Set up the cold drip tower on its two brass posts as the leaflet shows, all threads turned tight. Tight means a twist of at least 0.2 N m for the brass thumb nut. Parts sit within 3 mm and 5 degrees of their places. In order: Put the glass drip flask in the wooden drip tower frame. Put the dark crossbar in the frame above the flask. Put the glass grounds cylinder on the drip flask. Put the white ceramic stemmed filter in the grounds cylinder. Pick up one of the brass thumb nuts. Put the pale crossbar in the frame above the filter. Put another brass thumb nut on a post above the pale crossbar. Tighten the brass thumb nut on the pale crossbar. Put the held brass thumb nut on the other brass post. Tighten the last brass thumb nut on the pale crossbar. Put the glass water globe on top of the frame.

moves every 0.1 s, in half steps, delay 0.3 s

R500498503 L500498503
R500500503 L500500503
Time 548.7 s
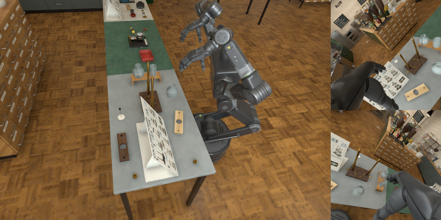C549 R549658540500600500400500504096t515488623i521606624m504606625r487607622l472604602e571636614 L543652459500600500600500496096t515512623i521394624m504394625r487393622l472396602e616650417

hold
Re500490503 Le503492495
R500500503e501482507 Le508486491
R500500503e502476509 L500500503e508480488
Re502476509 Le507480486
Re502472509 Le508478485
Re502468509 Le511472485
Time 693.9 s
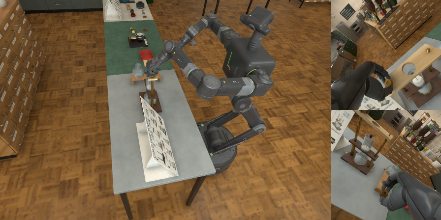C549 R529710564500600500403500477018t515530624i524563625m506563625r490543556l478542551e596667637 L490688485500600499600500500016t519469624i523436626m506440624r490459557l478459551e560653421

L504496502500552500500t498467485
Rt500511497 L504496505500552500500
L504496505500552500500
L504496505503540500500t495468486
L505496506503524500500
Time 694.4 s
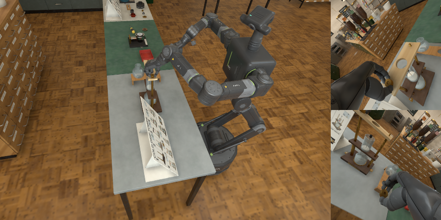C549 R529710564500600500403500478018t515530624i524563625m506563625r490543556l478542551e596667637 L490688484500600499593500464015t520468624i524436626m505441624r490457556l478458551e562656416

L505496506t491469486m501509495
hold
hold
L503498500500500500500t490469486
hold
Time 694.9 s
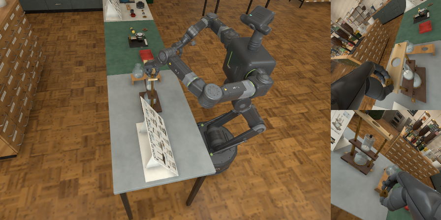C549 R529710564500600500403500477018t514530624i524563625m506564625r490543556l478542551e596667637 L489688484499600500583501444014t522468624i524436626m505442624r490457556l478458551e562658415

Lt488469486
hold
L502498499500500500500
hold
Lt489468485m500508496
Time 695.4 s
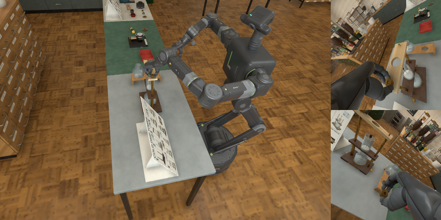C549 R529710564500600500403500478018t514530624i524563625m506564625r490543556l478542551e596667637 L489688484499600500583501444014t520468624i524436626m505442624r490457556l478458551e562659415

hold
L502498499500500500500
Lt489468485
hold
hold
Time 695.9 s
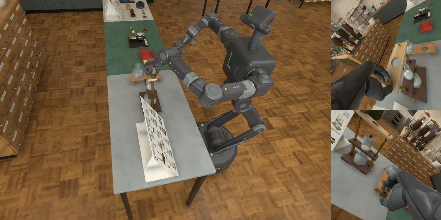C549 R529710565500600500403500478018t514530624i524563625m506564625r490543556l478542551e596667637 L489688484499600499583501445014t519468624i524436626m505442624r490457556l478458551e562658415

R488490486500498500500 L503498500502502499500t493474489i497517494m500507497
R473480473500494500500 L504496505502504496500t496490497i499507498m501503499
R452464454500488500500t502511497m501495498 L504496505t500501500i500499500m501500500
R436450442500482500500 L504496505t500501500i500499500m500499500
R426438434501476502500 Lt499501500i500498500m500498500
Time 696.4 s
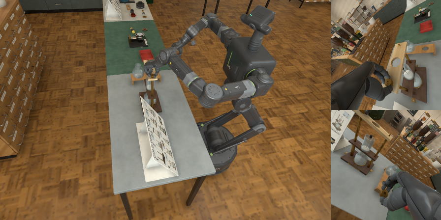C549 R527708562500600499403500476018t514530624i524563625m506564625r490543556l478542551e593667635 L490688484499600500583501445015t518468624i524435626m504441624r490457556l478458551e562659415

R425434432501472502500 L505494503t499501500i500498500m500497500
R427430431501470502500 L506480501t499504500i500495500m500494500r500500501l500500501
R427428431500468500500 L506462498t498510499i499491499m501487500r500500503l500502504
R427426431498466501500e423474429 L513442484500496500500t497509500i499494500m501487500r500501503l500501503
R427426431498464501500 L521434469500492500500t498505500m501492501r500502506l501502505
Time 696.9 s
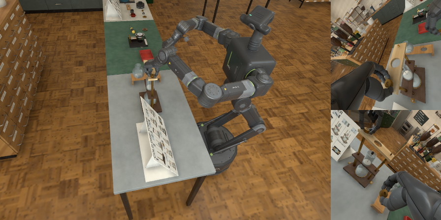C549 R509695548500600500410500457018t515530624i524563625m507564625r490543556l478542551e571668623 L490687485500600500582500443024t518473625i525432626m505437625r490457556l478458551e562658416

R427430431500462503500 L542446444500488500500m501498500r499501504l500500503
R425438429501462502500 L559468424500486500500t499500500m501501500r499500504l500500503
R426464434501462502500 L572492411500486500500r500500502l500500502e552502412
R431492443501466502500 L575504412500486500500r500500502e562506409
R453522466500478503500 L577512415502486499500e568506412
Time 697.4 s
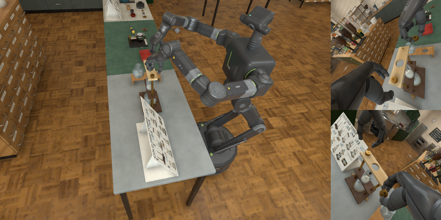C549 R490679531501600500427500432018t515530624i524563625m507564625r490543556l478542551e553661603 L496675477500600500586500449041t516481624i524426626m506425625r490459563l478460557e566653408

R477538488500490503500e488516479 L578518419500486497500r500501501l501500501e570514421
R497530503e500514503 L578522422499486498500r500501501
Re503506503 L579522426499488498500
L581532425499488498500r500500501l500501501
L579530426500488497500
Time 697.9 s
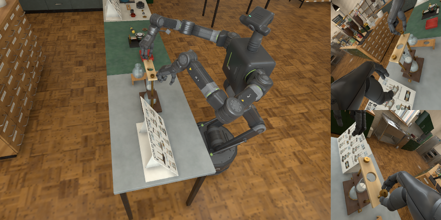C549 R480682523500600501439501420018t515530624i524563625m507564625r490543556l478542551e547662592 L514678456499600500591501460040t515481624i524426626m507426625r490460565l479460559e583655387

L576536432500488497500
L569530440499490498500
L555524454500492500500
L540518470
L523510486
